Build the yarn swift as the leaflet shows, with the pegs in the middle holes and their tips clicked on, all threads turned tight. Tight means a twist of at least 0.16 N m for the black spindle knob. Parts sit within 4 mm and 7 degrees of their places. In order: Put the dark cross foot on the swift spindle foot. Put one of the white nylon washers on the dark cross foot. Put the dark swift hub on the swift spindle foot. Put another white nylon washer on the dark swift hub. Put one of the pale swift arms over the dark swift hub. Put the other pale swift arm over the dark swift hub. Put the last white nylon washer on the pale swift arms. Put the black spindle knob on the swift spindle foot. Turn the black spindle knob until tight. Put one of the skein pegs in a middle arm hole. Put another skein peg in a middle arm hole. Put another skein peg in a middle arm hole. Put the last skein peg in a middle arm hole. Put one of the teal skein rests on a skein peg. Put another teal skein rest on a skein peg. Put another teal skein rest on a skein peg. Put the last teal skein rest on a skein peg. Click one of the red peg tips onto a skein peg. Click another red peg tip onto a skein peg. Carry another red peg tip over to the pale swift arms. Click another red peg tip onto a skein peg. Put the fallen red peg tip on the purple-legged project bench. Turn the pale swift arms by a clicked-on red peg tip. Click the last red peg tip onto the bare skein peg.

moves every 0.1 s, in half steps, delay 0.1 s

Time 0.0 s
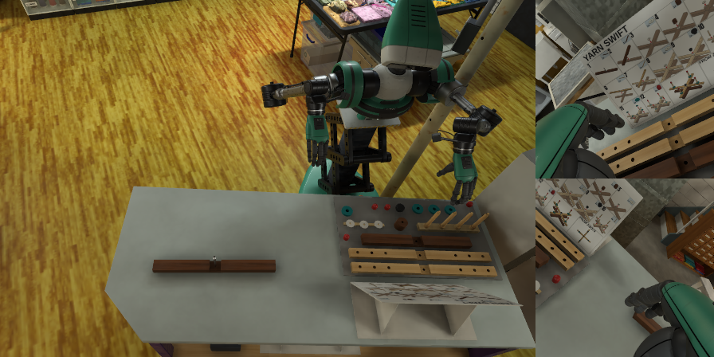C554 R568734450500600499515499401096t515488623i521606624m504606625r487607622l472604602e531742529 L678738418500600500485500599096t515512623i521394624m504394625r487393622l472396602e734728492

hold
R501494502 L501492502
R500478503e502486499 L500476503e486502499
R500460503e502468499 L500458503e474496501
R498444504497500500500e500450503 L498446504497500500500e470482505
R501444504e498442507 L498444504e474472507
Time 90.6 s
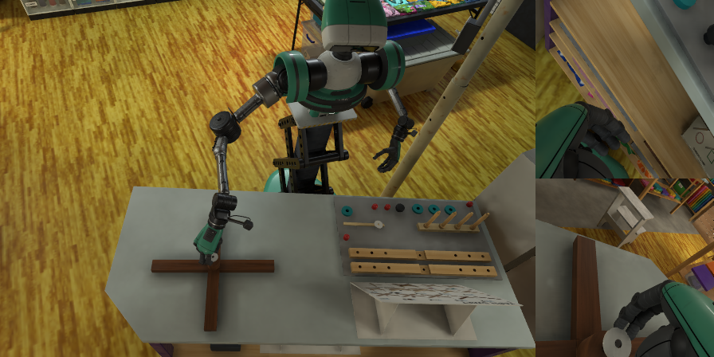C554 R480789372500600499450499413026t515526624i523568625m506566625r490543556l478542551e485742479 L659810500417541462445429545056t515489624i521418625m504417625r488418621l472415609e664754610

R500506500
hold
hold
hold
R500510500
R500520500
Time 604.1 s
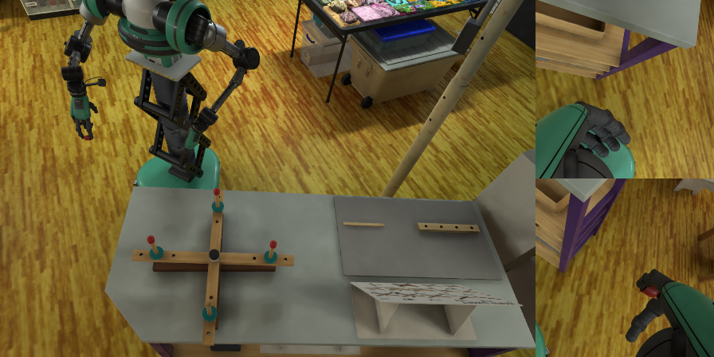C554 R344779516501593537500537407076t515506624i522630607m504565625r487631604l472567609e314750596 L427796508417542536489423563052t515487624i521420625m504419625r488420621l473417610e503738581

Ri499501499 B494527517
B493530519
B492534522
Ri500499500 B491538525
Ri500499501 B490542527
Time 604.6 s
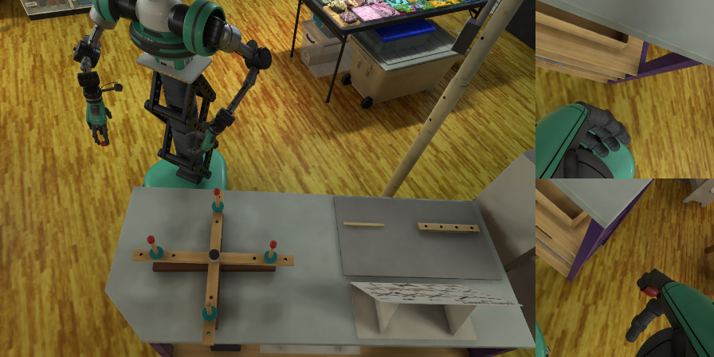C554 R363779509498593537505537407076t515506624i522630606m504565625r487631604l472567609e327750586 L446796506415542531485423562052t515487624i521420625m504419625r488420621l473417610e516738583

B490544529
Ri499500500 B489547530
B488549532
B488551533
B487552534
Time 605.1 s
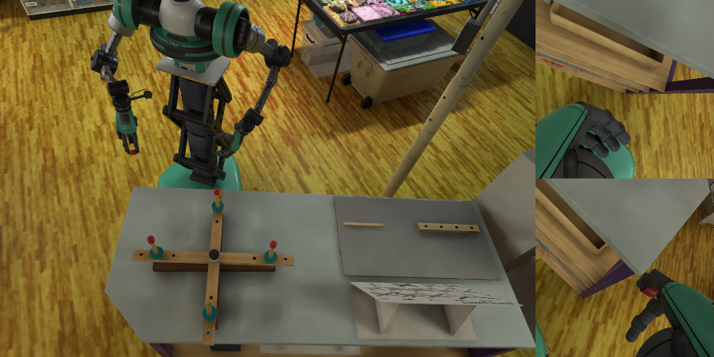C554 R394779499495593537515537408076t515506624i522629607m504565625r487631604l472567609e350750573 L477796505412542522479423560052t515487624i521420625m504419625r488420621l473417610e539738589

B487552534
B487552534
B488551533
B488551532
B488549532
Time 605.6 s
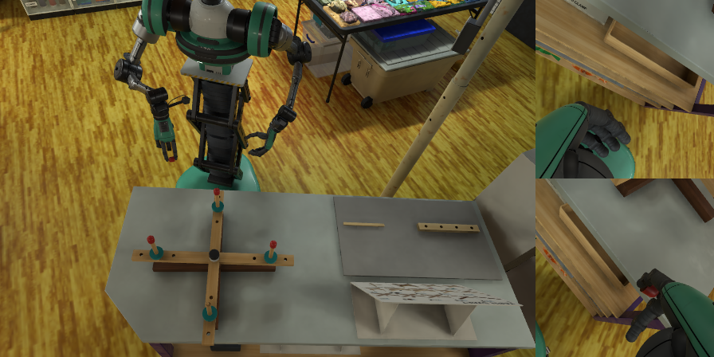C554 R434778491490593536527537411076t515506624i522630607m504565625r487631604l472567609e384750558 L516796508410542510471423557052t515487624i521420625m504419625r488420621l473417610e568738601

B489547531
B490544529
B491541526
B491537524
B492533522
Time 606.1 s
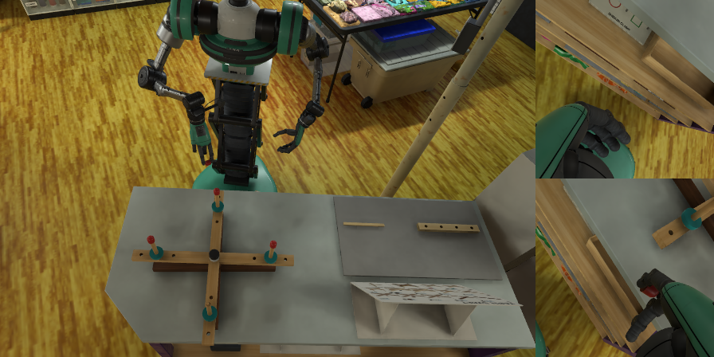C554 R464778489486593534535537414076t515506624i522630607m504565625r487631604l472567609e405750551 L543796514409542502466423554052t515487624i521420625m504419625r488420621l473417610e585738610

B493529519
B494525516
B496521513
B497516510
B498510507
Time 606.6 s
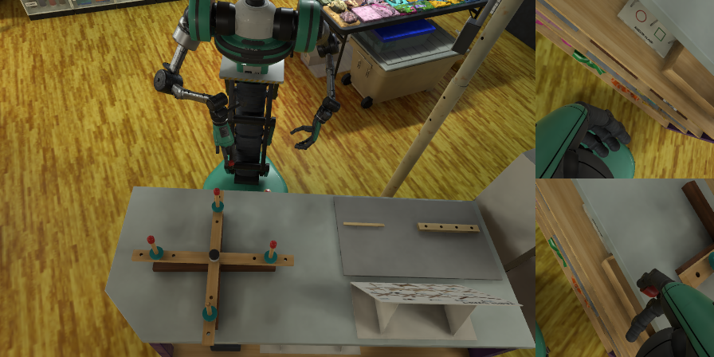C554 R485778490484593533541537417076t515506624i522630607m504565625r487631604l472567609e423750547 L563796520409542495462423551052t515487624i521420625m504419625r488420621l473417610e598738618

hold
hold
B500500500
B501501501
hold
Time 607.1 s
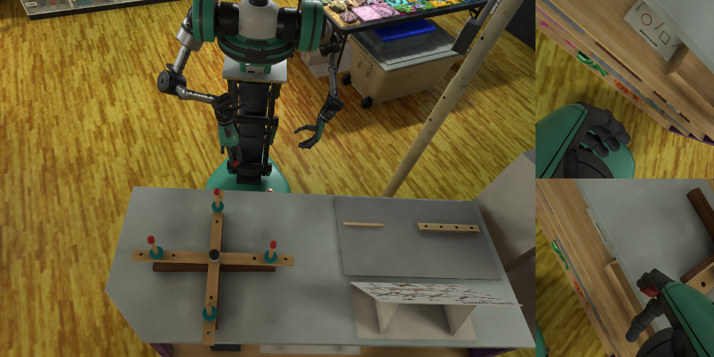C554 R487778490484593533542537417076t515506624i522630607m504565625r487631604l472567609e424750547 L565796520409542495461423551052t515487624i521420625m504419625r488420621l473417610e599738619

B501502502
B501503502
B502503503
B502503503
B502503503
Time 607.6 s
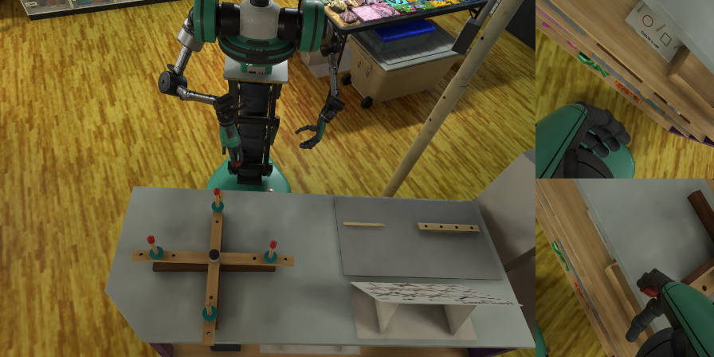C554 R489778489484593533542537417076t515506624i522630607m504565625r487631604l472567609e425750546 L566796520409542494461423551052t515487624i521420625m504419625r488420621l473417610e600738619

B502503503
B503503504
B503504504
B503504504
B503504504
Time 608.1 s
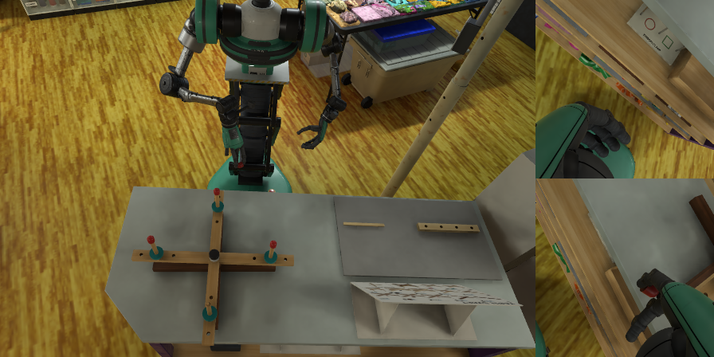C554 R492778487483593533543537418076t515506624i522630607m504565625r487631604l472567609e428750543 L569796519409542493461423550052t515487624i521420625m504419625r488420621l473417610e601738619

B503505505
B503505505
B503505505
B503504505
B503505505
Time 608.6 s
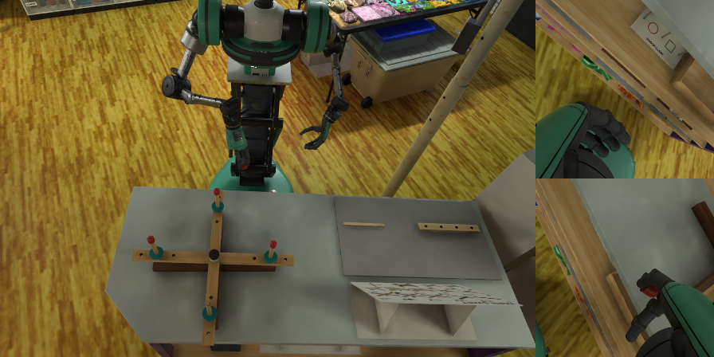C554 R496778485483593533545537419076t515506624i522630607m504565625r487631604l472567609e431750540 L572796519410542491460423550052t515487624i521420625m504419625r488420621l473417610e603738619

B503505505
B503505505
B503504505
B503504505
B503504505
